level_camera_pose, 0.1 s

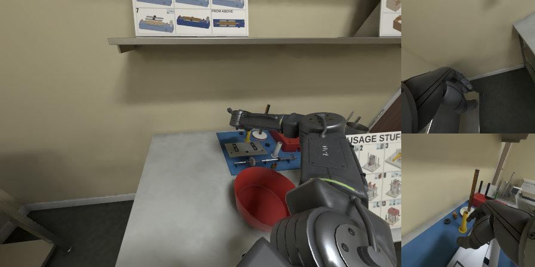R 238 433 677, -10 84 54, 94 -11 33, 24, tips 13 14 105, 12 64 105, 5 37 63, -9 33 55, -18 33 50. L -478 274 100, 0 100 0, 60 0 -80, 24, tips 13 -21 104, 18 -57 105, 3 -58 105, -10 -58 102, -23 -60 92. Base. Head -37 35. Camera 583, 0 57 82, 100 0 0
R560608419490584554594489533024t500500500i500500500m500500500r500500500l500500500 L380568275500600500560500420024t500500500i500500500m500500500r500500500l500500500 B500500500 E500500

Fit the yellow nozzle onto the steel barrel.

R573617421492577563598495518024t499500500m500499500
